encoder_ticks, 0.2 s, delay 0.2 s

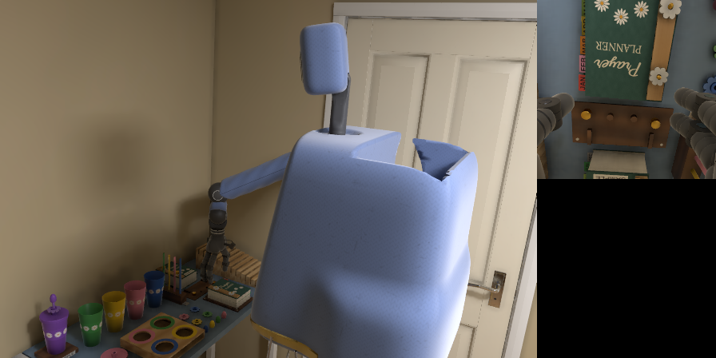R joints 81 56 -109 86 -63 -3 28, 751 -508 106, -1 1 -100, -4 100 1, 108, tips 0 -69 177, 15 61 178, -15 62 178. Torso joints 923. Base. Camera -346 992 1034, 48 -84 -26, -86 -51 6
2974,2680,803,3025,1328,2017,2366,108,0,-69,177,15,61,178,-15,62,178,923,0,0,2048

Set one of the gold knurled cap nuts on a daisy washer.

2967,2663,801,2959,1339,2037,2311,78,0,-56,177,15,43,173,-15,43,173,923,0,0,2048
